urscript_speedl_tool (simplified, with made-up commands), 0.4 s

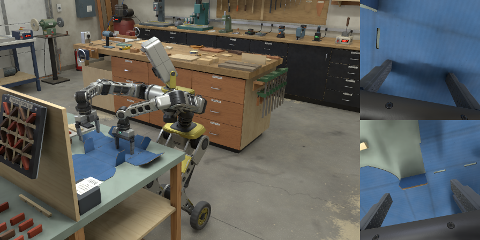R -477 753 1652, 11 99 -4, 58 -3 82, 108. L -293 835 1639, -1 100 -1, -81 0 58, 99. Base. Camera 1650, 0 37 93, 100 -1 0

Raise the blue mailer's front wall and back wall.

right: speedl(in_tool([0.010, -0.003, 0.087, -0.03, -0.01, 0.01]), a=5)
right: rq_move(6)
left: speedl(in_tool([0.000, 0.000, 0.000, 0.00, 0.00, 0.00]), a=5)
left: rq_move(25)
set_base([0.000, 0.000, 0.000])
